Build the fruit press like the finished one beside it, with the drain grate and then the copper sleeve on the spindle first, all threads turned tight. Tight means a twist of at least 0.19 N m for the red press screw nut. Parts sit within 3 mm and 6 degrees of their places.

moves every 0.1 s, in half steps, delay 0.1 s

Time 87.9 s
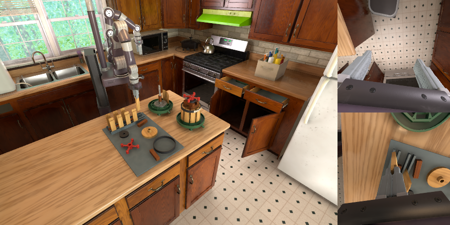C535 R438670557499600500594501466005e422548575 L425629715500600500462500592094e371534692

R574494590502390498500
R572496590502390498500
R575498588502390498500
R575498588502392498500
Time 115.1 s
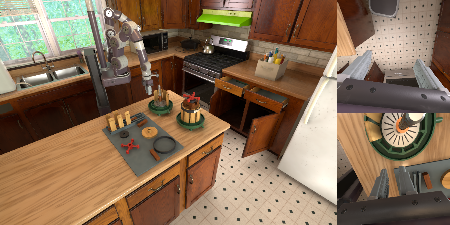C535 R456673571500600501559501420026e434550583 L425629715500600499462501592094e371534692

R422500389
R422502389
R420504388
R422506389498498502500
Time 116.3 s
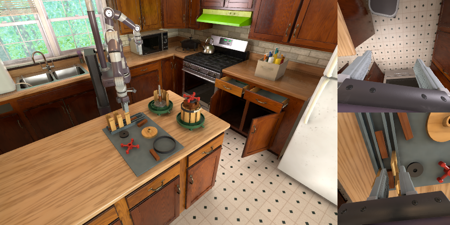C535 R421678520501600501561501421026e413560552 L425629715500600500462501592094e371534692

hold
hold
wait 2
R502500502
hold
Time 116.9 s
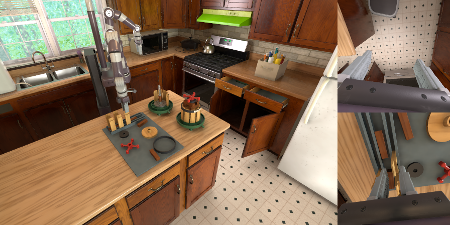C535 R421679520500600501561501421026e413560552 L425629715500600500462500592094e371534692

hold
hold
R500504502
R498512502
R498520502
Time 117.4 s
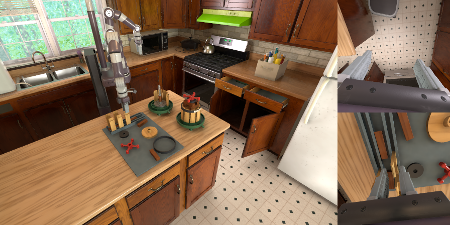C535 R421680520500600501561501421026e413560552 L425629715500600500462501592094e371534692

R498524502
R497518503
R500508502
R500502502
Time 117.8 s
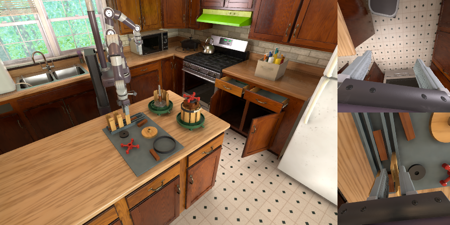C535 R421684520500600501561501421026e414564549 L425629715500600500462500592094e371534692

R499500504498498500474
hold
R500498502500500500500
hold
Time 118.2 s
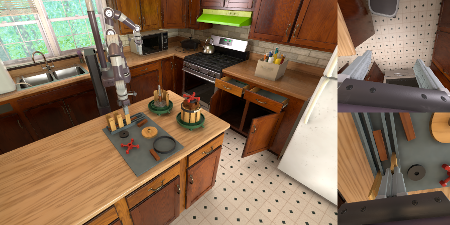C535 R421684520500600500562500422005e414564549 L425629715500600500462500592094e371534692

hold
hold
hold
R499494504
R501488504
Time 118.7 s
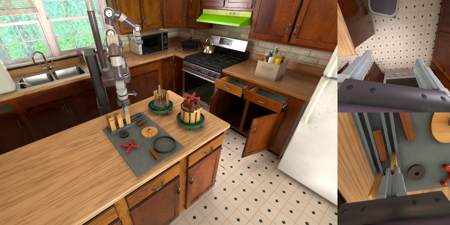C535 R421684520500600501562500421005e414564549 L425629715500600500462500592094e371534692

R507474508
R512462513
R524460522
R540462531
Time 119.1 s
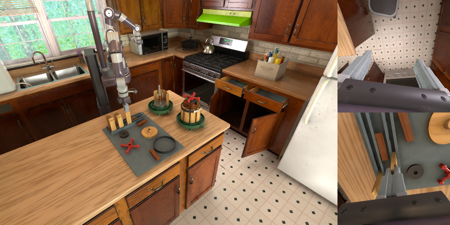C535 R423679521500600500562500421005e414560552 L425629715500600500462500592094e371534692

R564470545
R582478557
R593484562
R598486565500502498500
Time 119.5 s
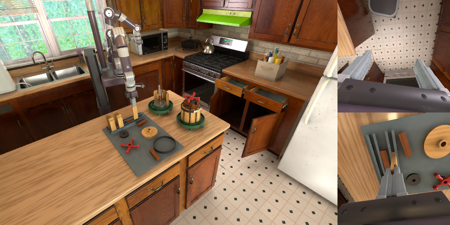C535 R437673531500600500562500421005e421555560 L425629715500600500462500592094e371534692

R600488565
R600490567
R600492567
R602492568502502498500
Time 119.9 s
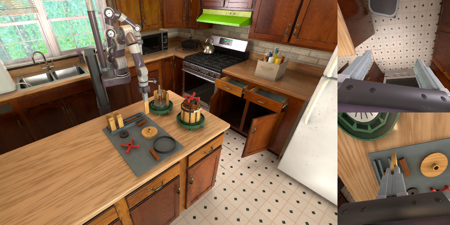C535 R458671544499600500561500421005e431554569 L425629715500600500462500592094e371534692

R600492565
R600492565
R597492562
R589492561501502496500
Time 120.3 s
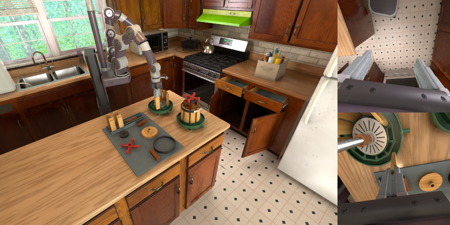C535 R479670558499600500560501420005e442556577 L425629715500600500462500592094e371534692

R563496549
R535498536
R511508523502500500500
R499516512
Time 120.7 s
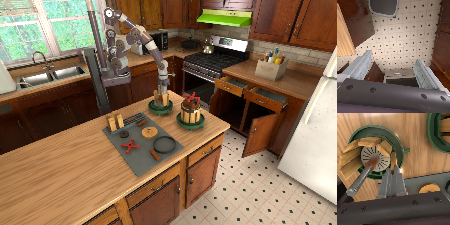C535 R491669567500600500560500420005e449558583 L426629715500600500462500592094e371534692

R495514505500500500500
R498506502
hold
hold
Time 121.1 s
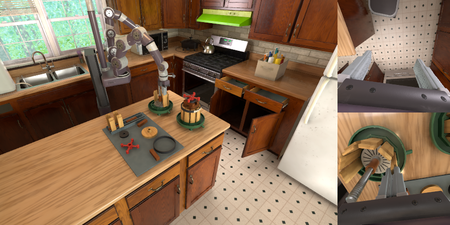C535 R490672568499600501560501420005e451559583 L426629715500600500462500592094e371534692

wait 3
R496498499
R494498499
hold
hold
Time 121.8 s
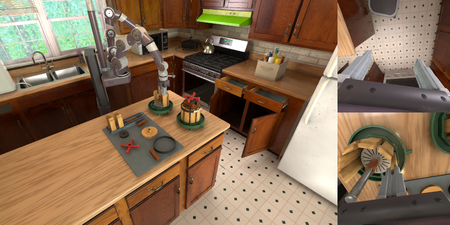C535 R490672567499600501560501420005e451559583 L426629715500600500462501592094e371534692

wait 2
R498502502
R498506502
R498508502
R498508500
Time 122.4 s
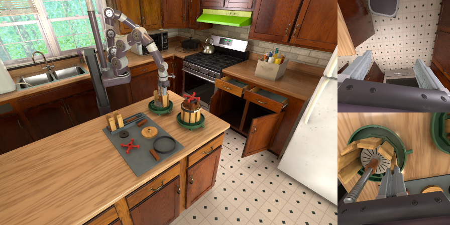C535 R490673567499600501560501420005e451560583 L426629715500600500462501592094e371534692

R496510499500500498500
R496510501
R498510502
R498510502
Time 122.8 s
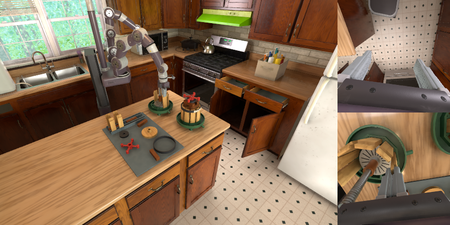C535 R490676567500600501560500420005e452561582 L426629715500600500462501592094e371534692

R498510502
R498508502
R498508502
R498508502
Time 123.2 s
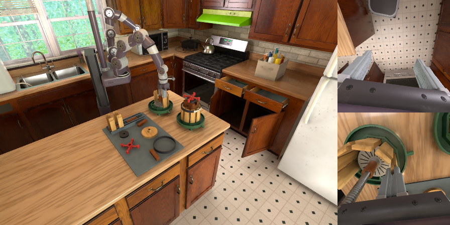C535 R490678567500600501560500420005e453563582 L426629715500600500462501592094e371534692

R498506502
R498502502
R498502502
hold
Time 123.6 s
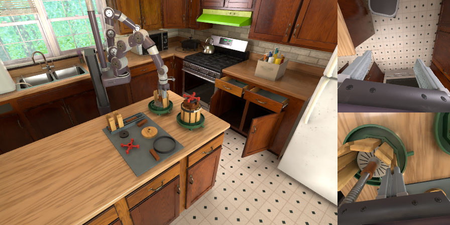C535 R490679567500600500560500420005e454564581 L425629715500600500462501592094e371534692

hold
R498498500
hold
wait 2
R498498502498500500521
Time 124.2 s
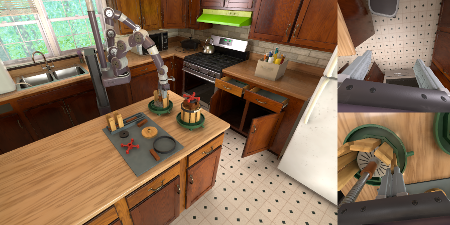C535 R490679567500600501560501420005e454564581 L426629715500600500462501592094e371534692

hold
hold
hold
hold
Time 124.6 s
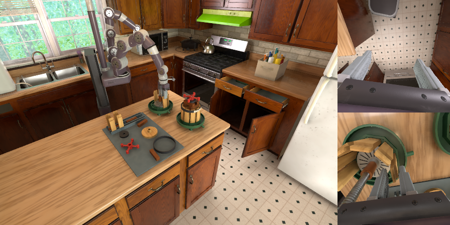C535 R490679567500600500560500420026e454564582 L426629715500600500462501592094e371534692

R498494502
R496488501
R490476498
R479464491
